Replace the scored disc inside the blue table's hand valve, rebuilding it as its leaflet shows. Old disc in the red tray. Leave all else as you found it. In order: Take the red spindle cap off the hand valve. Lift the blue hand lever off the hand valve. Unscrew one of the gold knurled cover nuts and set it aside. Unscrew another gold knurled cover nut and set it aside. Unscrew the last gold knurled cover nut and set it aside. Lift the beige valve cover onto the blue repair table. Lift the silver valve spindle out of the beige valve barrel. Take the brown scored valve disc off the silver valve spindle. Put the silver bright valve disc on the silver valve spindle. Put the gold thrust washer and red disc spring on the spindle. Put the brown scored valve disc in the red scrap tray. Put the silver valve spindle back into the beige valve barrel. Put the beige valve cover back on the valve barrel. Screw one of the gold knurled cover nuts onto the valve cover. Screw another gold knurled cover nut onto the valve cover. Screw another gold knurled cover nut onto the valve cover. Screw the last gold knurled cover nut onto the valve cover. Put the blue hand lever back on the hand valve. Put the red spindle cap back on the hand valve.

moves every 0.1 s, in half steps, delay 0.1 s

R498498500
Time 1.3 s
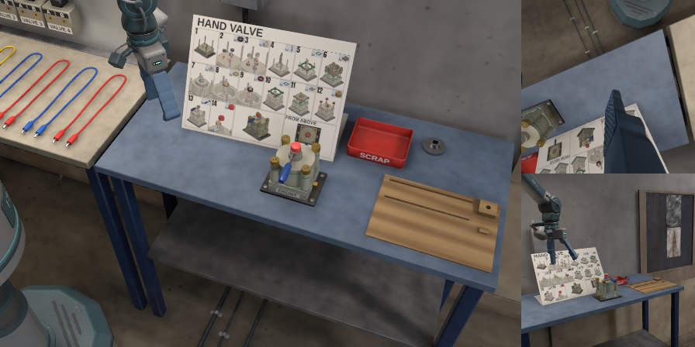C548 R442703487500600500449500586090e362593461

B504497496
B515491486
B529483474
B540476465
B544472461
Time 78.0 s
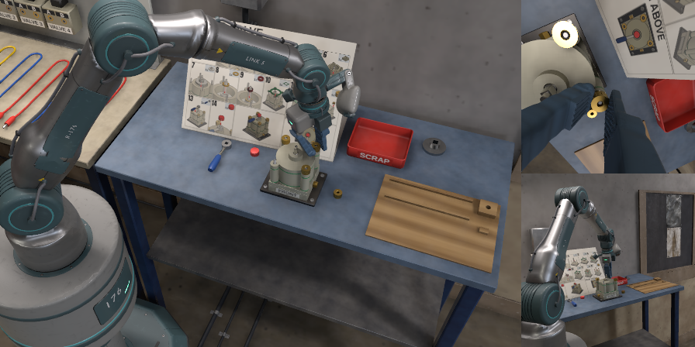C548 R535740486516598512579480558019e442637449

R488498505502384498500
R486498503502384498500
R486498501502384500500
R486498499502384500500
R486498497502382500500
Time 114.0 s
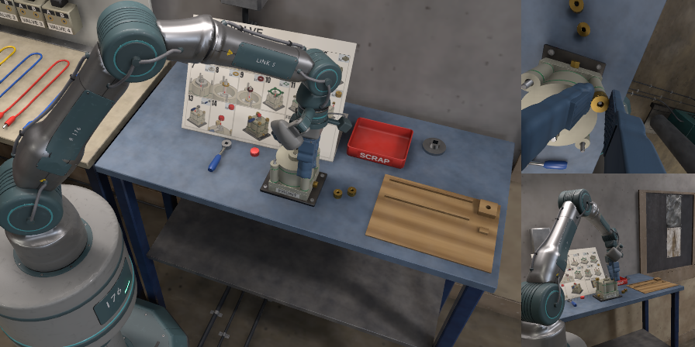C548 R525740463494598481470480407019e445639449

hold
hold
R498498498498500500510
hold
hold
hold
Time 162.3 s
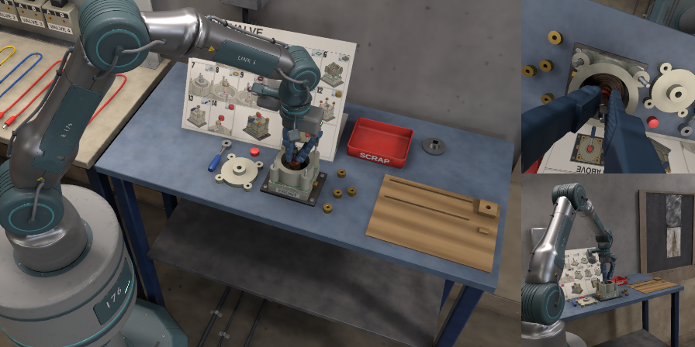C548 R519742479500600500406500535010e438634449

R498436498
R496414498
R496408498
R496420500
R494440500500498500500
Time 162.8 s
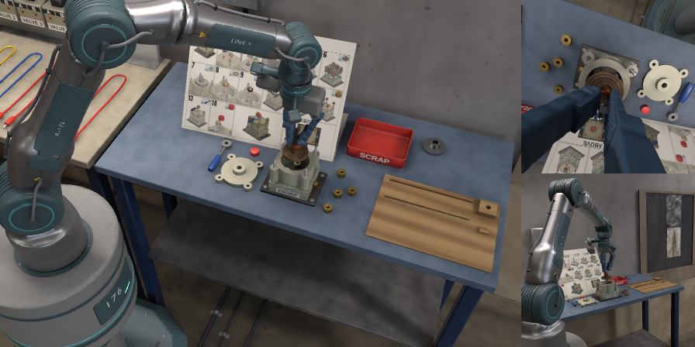C548 R519725478500600500406500535010e433630447

R472458505500492500500
R442470511500486500500
R415486516500480500500
R403504521500478500500
R403524521500476500500
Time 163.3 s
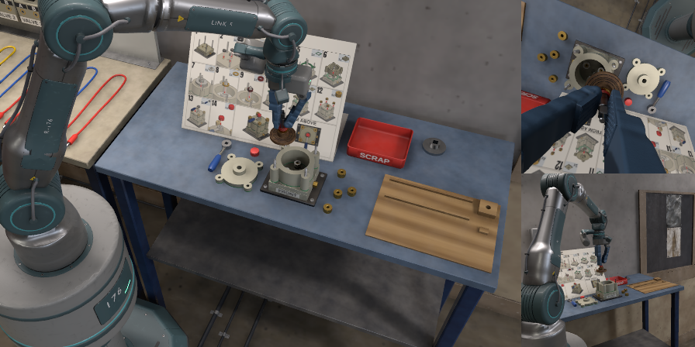C548 R509716481500600500404500526010e423625446

R409540520500476502500
R423558516500476502500
R440572511500478502500
R462576506500480500500
R478568503502484500500
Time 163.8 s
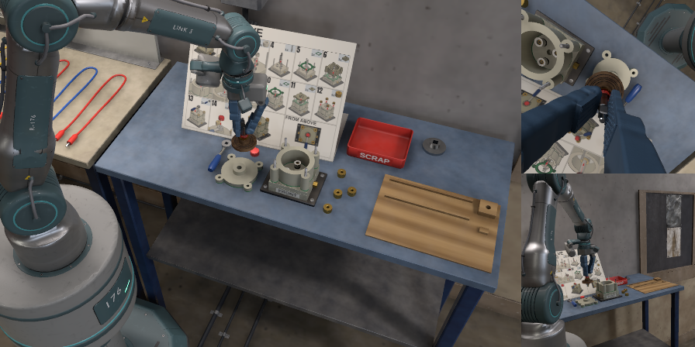C548 R488729485500600500400500505010e413621445

R490540500502490500500
R496512498
hold
hold
R498504496
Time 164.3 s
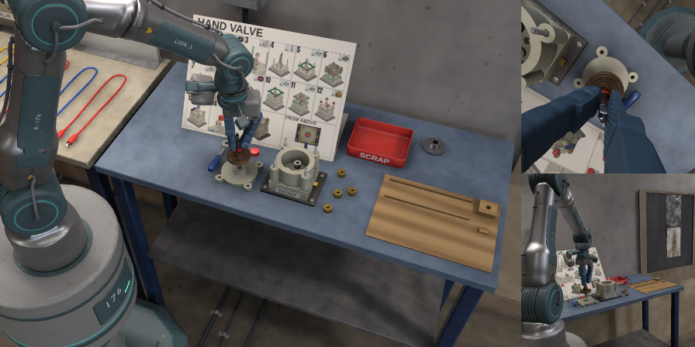C548 R485739486500600501400500497010e415622447

R498514496500500502500
R496518496
R498514498
hold
hold
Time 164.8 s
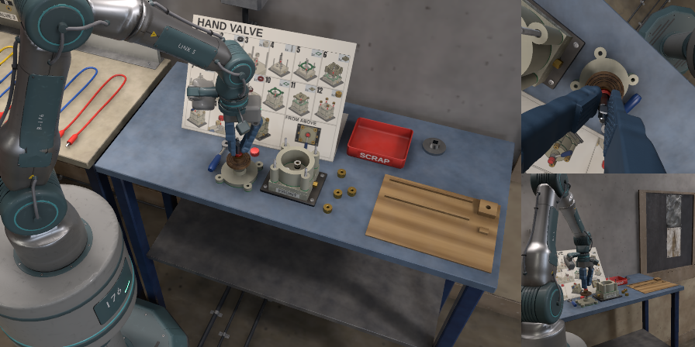C548 R485743485499600500400499497010e417623448

hold
R498504500
R498512500
hold
R498500498
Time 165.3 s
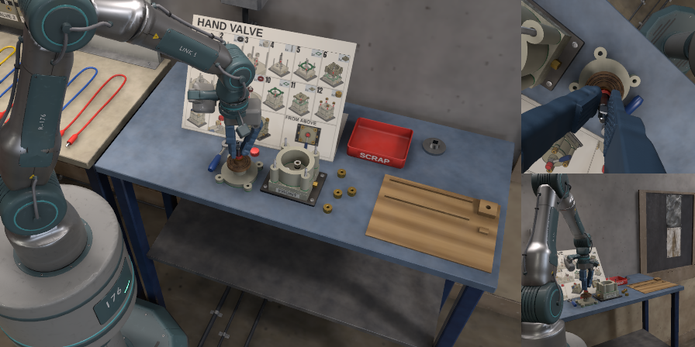C548 R485746486499600500400499497010e418623448

hold
hold
R498500498500500500528
hold
hold
hold
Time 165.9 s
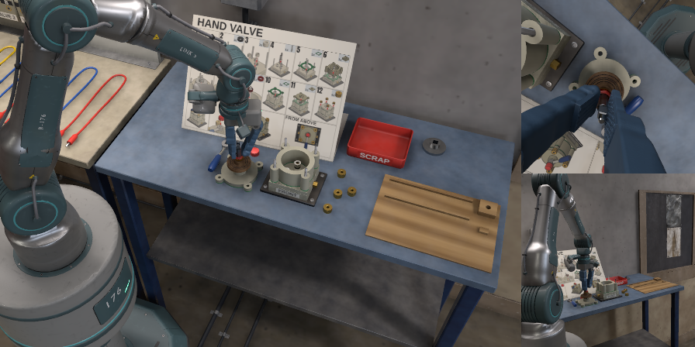C548 R485746485499600501400499497020e419624448

hold
hold
R492496500500500502500
R482494503498500506500
R480504503498500508500
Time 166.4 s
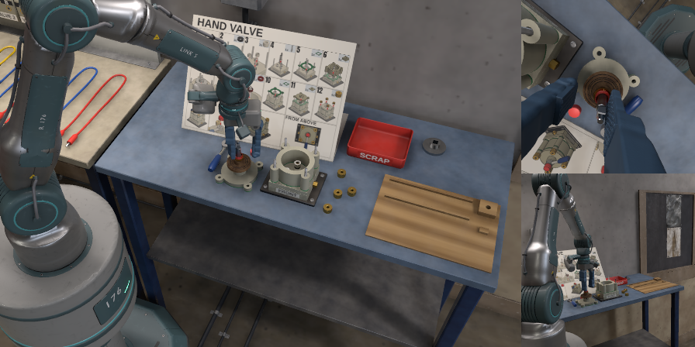C548 R484746486498600501400498497038e419624449

R488524501
R496534498
R498528498
R498516498
R500504498
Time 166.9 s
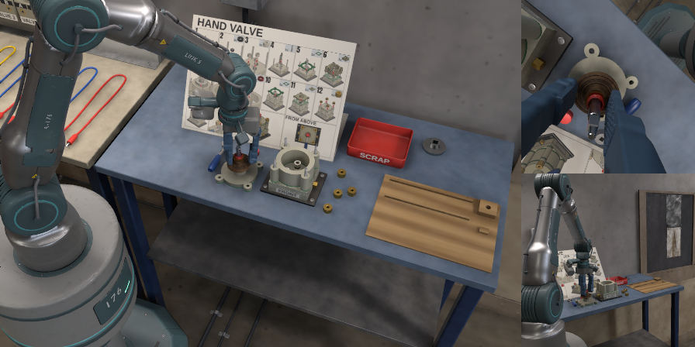C548 R483752486495600500400495497038e422625451

hold
R500498500
R498498500
hold
hold
R498498498500500500477
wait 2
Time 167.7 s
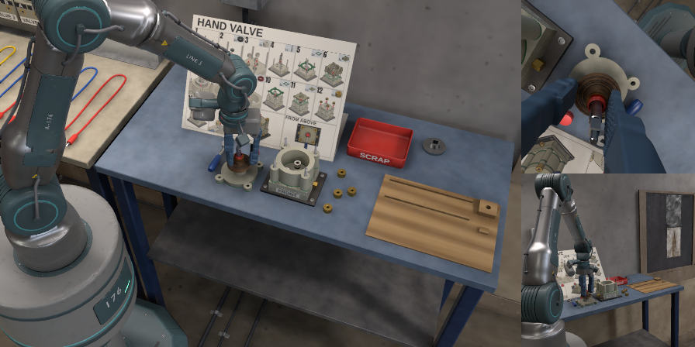C548 R483753486495600500400495497036e423626451

hold
hold
R498490500
R496482500
R496466498
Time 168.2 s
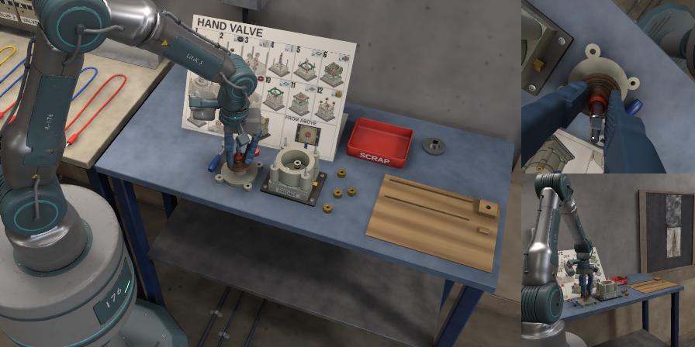C548 R483752486494600500400494497025e423626451

R498452498
R498436498
R498428500
R498424500
R500428498
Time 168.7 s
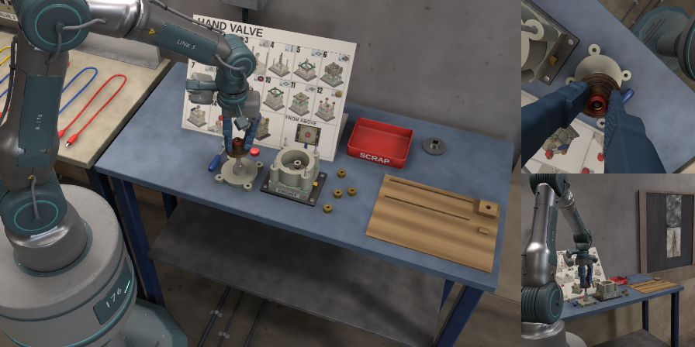C548 R483738486495600500400495497025e416622447

R519442485500510500500
R549460470500526500500
R572482458500536500500
R582496452500540500500
R574510456500536498500
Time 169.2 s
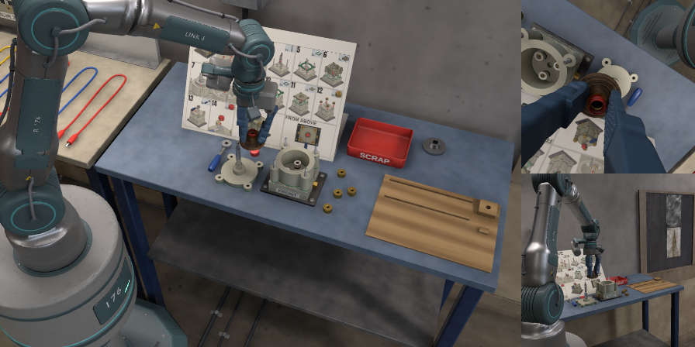C548 R494728480494600501401494516025e417622444

R558520465500532498500
R533518480498520498500
R512506491
hold
hold
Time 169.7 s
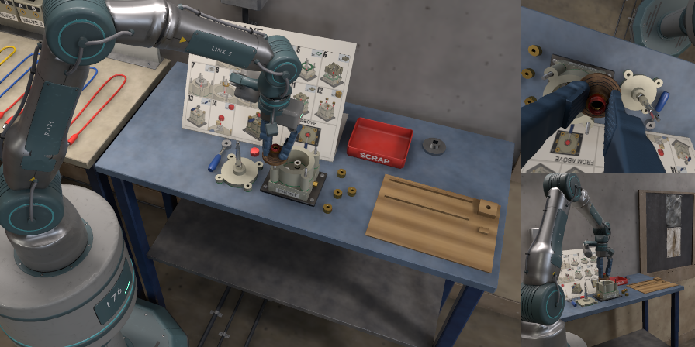C548 R505732474495600502406494535025e427626444

R496512500
R498528500
R498536500
R498532500500500500500
R496524498
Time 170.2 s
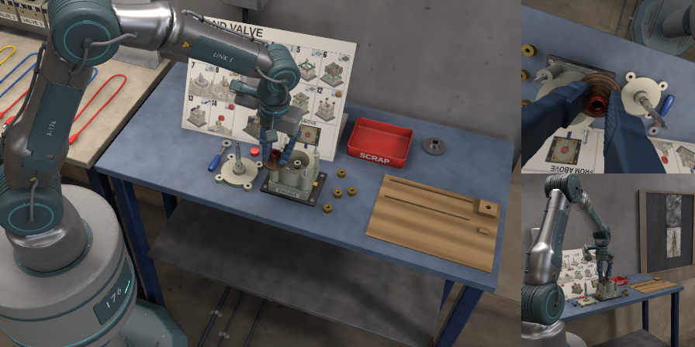C548 R505738474495600502406494535025e429627445

R496514498
hold
hold
hold
R498498500500500500512
hold
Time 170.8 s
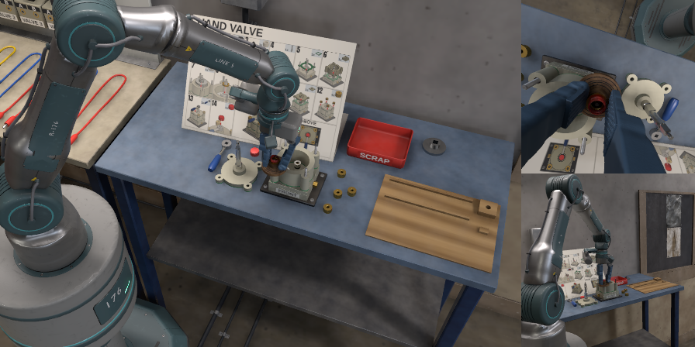C548 R505741474495600502406494535025e430628445

hold
R498496498
R496488498
R494474500
R494462500
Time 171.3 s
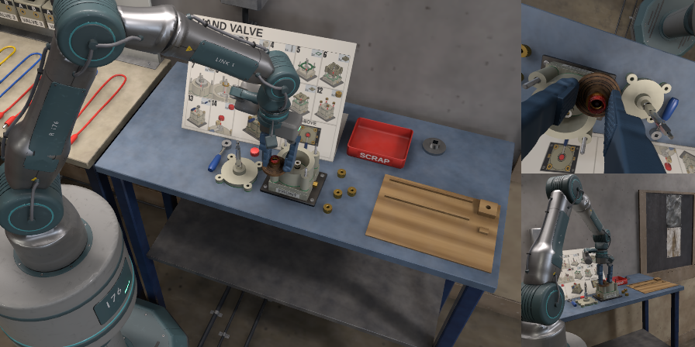C548 R505740474494600501406494535037e430628445

R496458500
R514458503
R547454512
R581460520496492502500
R607474525490476504500
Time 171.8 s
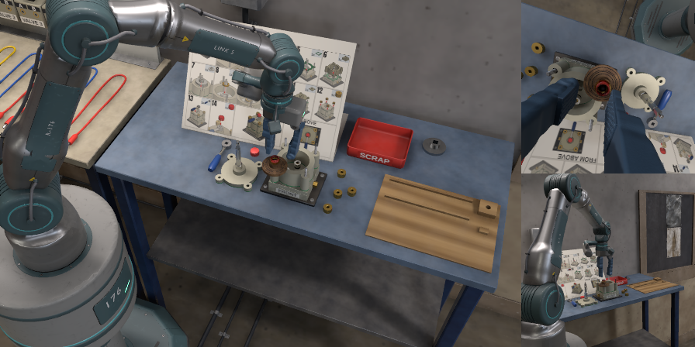C548 R509730475495600502406494535037e429628445

R609488523484462505500
R591494516480456503500
R572494509478454501500
R567492509478452499500
R583494514474442495500
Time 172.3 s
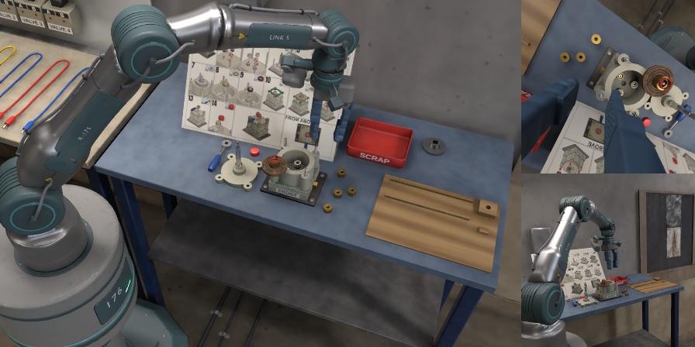C548 R534726480493599485400493505037e451645455

R613496523466426492500
R632498530461414486500
R634502534461410482500
R626500534467412476500
R620502534471418471500
